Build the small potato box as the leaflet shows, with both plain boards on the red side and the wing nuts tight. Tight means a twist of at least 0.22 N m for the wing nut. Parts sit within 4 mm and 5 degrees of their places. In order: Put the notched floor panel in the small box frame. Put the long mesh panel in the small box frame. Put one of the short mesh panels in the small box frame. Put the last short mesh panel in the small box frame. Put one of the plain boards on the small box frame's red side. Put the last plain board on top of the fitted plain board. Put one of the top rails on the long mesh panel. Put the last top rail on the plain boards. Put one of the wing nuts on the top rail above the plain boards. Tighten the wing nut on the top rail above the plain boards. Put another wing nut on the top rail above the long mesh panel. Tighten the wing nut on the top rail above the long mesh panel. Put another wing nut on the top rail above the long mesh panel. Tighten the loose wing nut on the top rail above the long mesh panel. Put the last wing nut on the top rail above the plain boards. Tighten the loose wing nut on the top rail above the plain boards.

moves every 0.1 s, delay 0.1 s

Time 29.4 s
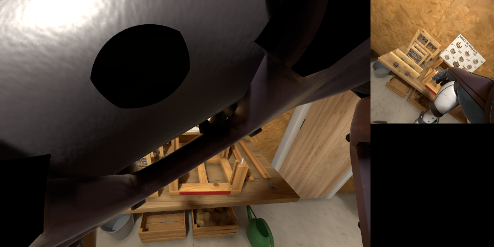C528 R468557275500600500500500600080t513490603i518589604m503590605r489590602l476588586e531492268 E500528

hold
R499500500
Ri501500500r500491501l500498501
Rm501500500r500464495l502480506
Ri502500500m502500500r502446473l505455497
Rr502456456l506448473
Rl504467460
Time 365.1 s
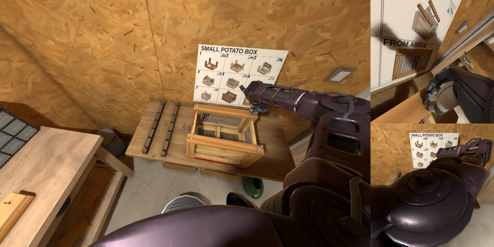C555 R596629363500600500598500519020t506522604i520554605m507556606r492534554l482533549e593558299 E489554

R501500496500508500500
R500499496500506500500
R500499496499506500500e495498505
R500500496499506500500e494497506
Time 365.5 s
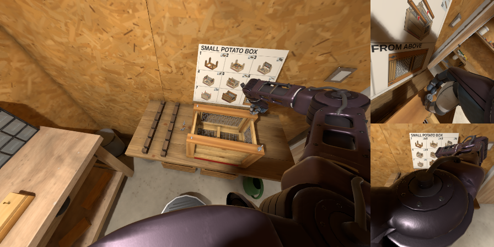C555 R596629363500600500600500510020t506522604i520554605m507556606r492534554l482533549e591557301 E489554

R500500496500506500500e495497505
R500499496500506500500e495498505
R499499498500499500500e500502500
hold
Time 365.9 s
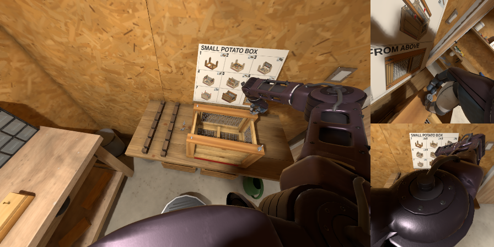C555 R596629363500600500600500504020t505522604i520554605m507556606r492534554l482533549e590557302 E489554

hold
hold
hold
R499498496500491500500m499499499e506494495
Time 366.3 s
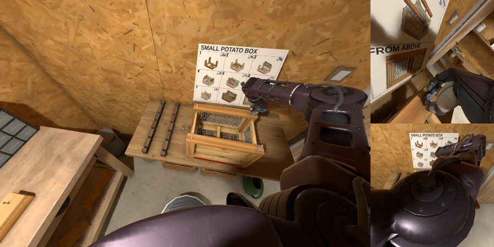C555 R596629364500600500600500509020t506522604i520554605m507556606r492534554l482533549e590557302 E489554

R499496495500481500500t507498500i500504500m499503499r500500501e513488488
R499489495500478500500t506491501i500511501m500510500l500500501
R499482497500479500500t504487500i500515500m500514500
R498487498500486501500t502488500i500512500m499512500
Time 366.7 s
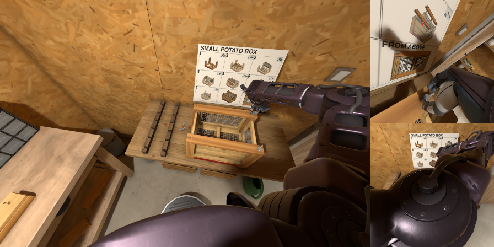C555 R596625363501600500593499536036t512515605i520564606m507565606r492534555l482533550e596553296 E489554

Rm499506499
hold
Rt500499500
R499499499
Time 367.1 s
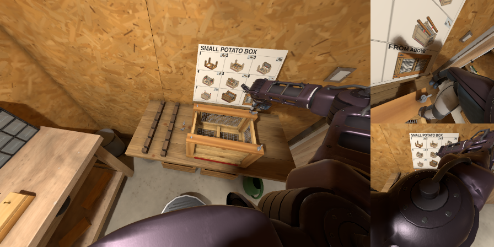C555 R595625363500600500591500540050t513508605i520570606m506570605r492534555l482533550e597552295 E489554

hold
Ri500501500m500499500
R499499499t500496500i498506500m499491498
Rt500489500i496512500m498473483
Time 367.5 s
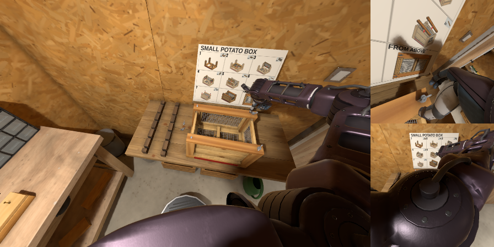C555 R595624363500600500591500540050t513507605i520572606m505568605r492534555l482533550e597552295 E489554

Rt500484499i495516499m499469467
Rt500485498i495513498m501478463
hold
Rt500496499i498502499
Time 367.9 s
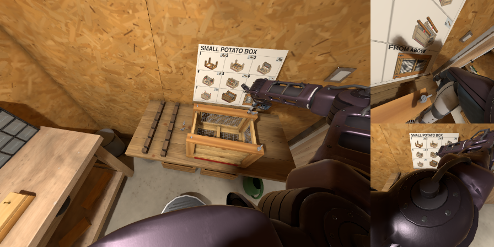C555 R595624363500600500591500540060t513491603i514589604m505537566r492534555l482533550e597552295 E489554

Rm500499496
hold
R493495500502499501500t500517501i500489501
R481488501507497503500i500483502
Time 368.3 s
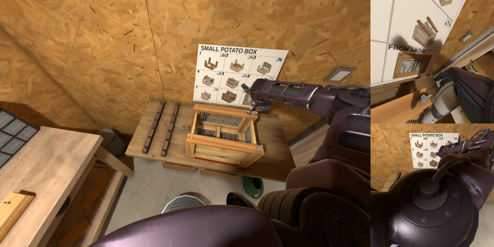C555 R593623363498600503591500542049t513497604i513583605m505536563r492534555l482533550e597552295 E489554

R467484503513495507500t500515501i500485501
R452484504518493511500t500512500i500487500
R447486504521492512500t500507500i500489500
R450488504520492511500t500506500i500495500e502501498
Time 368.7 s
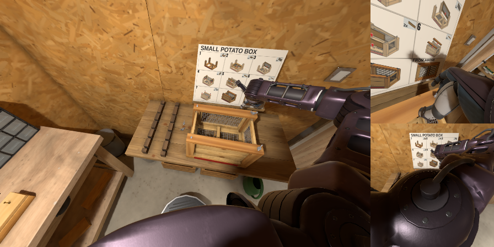C555 R573617366482594529586501551027t513512605i513566605m505536563r492534555l482533550e600552292 E489554

R458491504516494509500t500503500i500495500e499500501
R471493503511496507500
R482496501507497505500t500503500
Rt500504499i500495499
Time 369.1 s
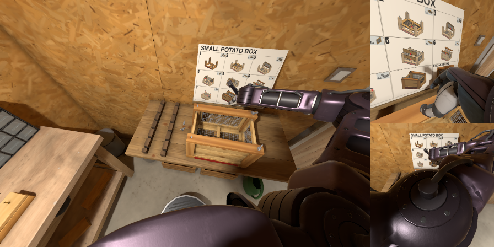C555 R562614368472587541583500556022t513515605i513563605m505536562r492534555l482533550e600552292 E489554

Rt501515497i501485496m500500498r500500499l501501499
Rt500505499i500495499m500501500r499500500l501500500
Rt500498501i499504501r500500501
Ri499509502m500500501
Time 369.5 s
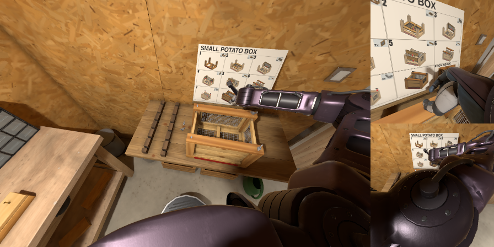C555 R562614368472587541583501556012t513521603i513556604m505537562r492534555l482533550e599552292 E489554

hold
R500500499
hold
hold
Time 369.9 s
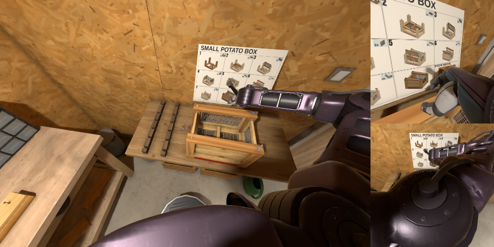C555 R562614368472587541583501556020t513517605i513562605m505536562r492534556l482533550e600552292 E489554

hold
B501502499
B504508498
B509517495
B515525493
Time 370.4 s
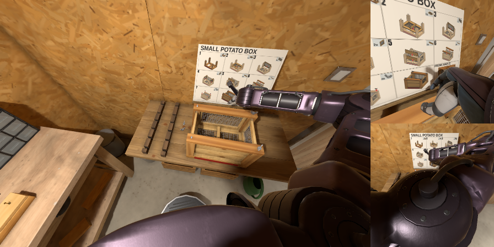C555 R561614368471587541583501556020t513517605i513562605m505536562r492534556l482533550e597552293 E489554

B519533490
B523541488
B526547487
R499500500 B530552485
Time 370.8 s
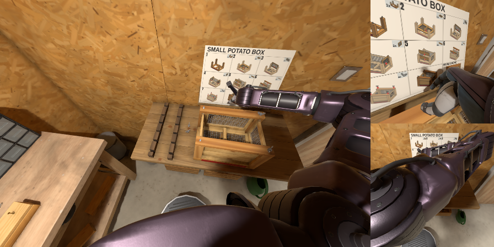C555 R561614368472587541583500556020t513517605i513562605m505536562r492534556l482533550e596552293 E489554

B532555483
B533558483
B534559483
B534559483
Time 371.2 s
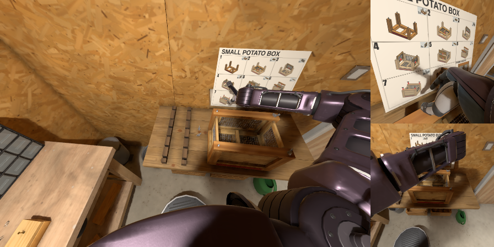C555 R562614368472587541583500556020t513517605i513562605m505536562r492534556l482533550e599552292 E489554

B532557483
B530553484
B529549485
B526544487
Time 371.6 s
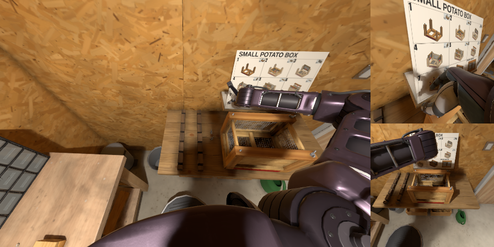C555 R562614368472587541583500556020t513517605i513562605m505536562r492534556l482533550e598552293 E489554

B521537489
B517530491
B512522494
B507514496
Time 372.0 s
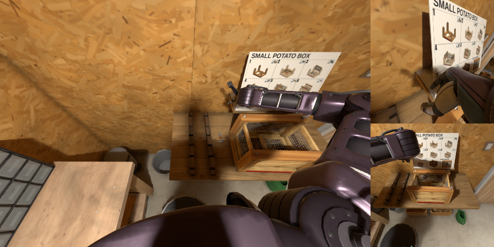C555 R563614368472587541583500556020t513517605i513562605m505536562r492534556l482533550e601552292 E489554

hold
hold
hold
hold
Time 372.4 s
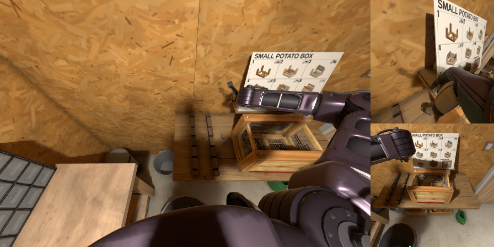C555 R562614368472587541583501556020t513517605i513562605m505536562r492534556l482533550e600552292 E489554

hold
hold
hold
hold
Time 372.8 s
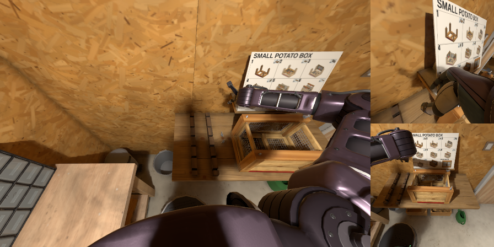C555 R562614368472587541583500556020t513517605i513562605m505536562r492534556l482533550e600552292 E489554

R499502499499500500500
R496513498492502500500
R493527496485504499500
R492542495480506497500
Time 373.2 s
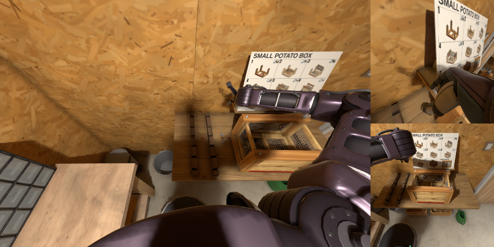C555 R561620367473591531584507553020t513517605i513562605m505536562r492534556l482533550e596553297 E489554

R494552493478508496500e471513528
R497556491481510496500e469518526
R501555489486512494500e469525521
R505556487491514493500e470531515
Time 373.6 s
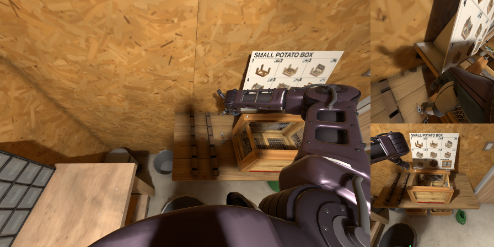C555 R560644363482598508592514537020t513517605i513562605m505536562r492534556l482533550e583561307 E489554

R508556486495514492500e470535511
R508550487497513492500
R506541489497511492500
R505531491498509494500
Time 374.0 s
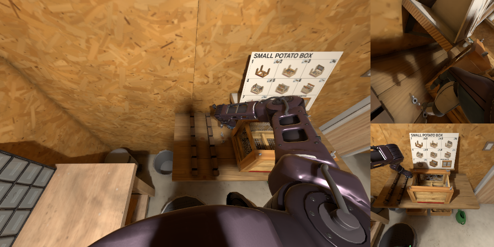C555 R564665358493600504598506519020t513517605i513562605m505536562r492534556l482533550e570577310 E489554

R503520494499506496500
R501510496
hold
hold
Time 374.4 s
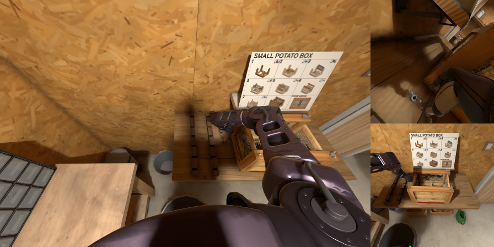C555 R565673356498600502599502512020t513517605i513562605m505536562r492534556l482533550e566582310 E489554

hold
R499512500501496500500
R499525500501492500500
R499525499
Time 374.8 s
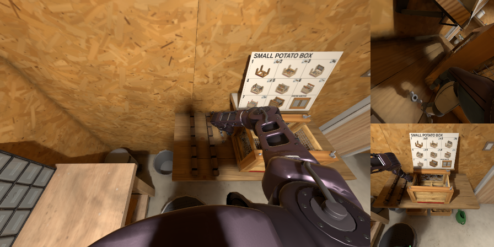C555 R565678357498600502598502518020t513517605i513562605m505536562r492534556l482533550e564586309 E489554

R499519499
R499510499
hold
hold
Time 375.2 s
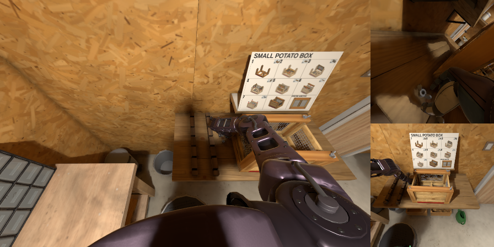C555 R565684357498600503598502519020t513517605i513562605m505536562r492534556l482533550e560590308 E489554

hold
hold
Rt500506500i500496500
hold
Rt500506500i500496500
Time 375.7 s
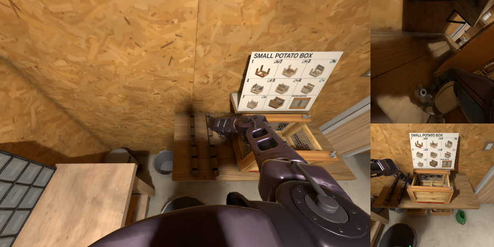C555 R565684357498600503598502519013t513521605i513559605m505536562r492534556l482533550e560590308 E489554

Rt500505500i500496500
Rt500504500i500496500
Rt500504500i500496500
Rt500505500i500496500
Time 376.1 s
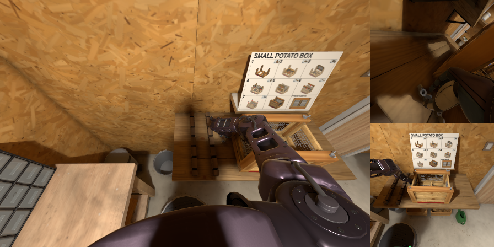C555 R565684357498600503598502519006t513526605i513555605m505536562r492534556l482533550e560590308 E489554

Rt500505500i500496500
Rt500505500i500495500
Rt499505500i500495500
Rt499505500i500495500
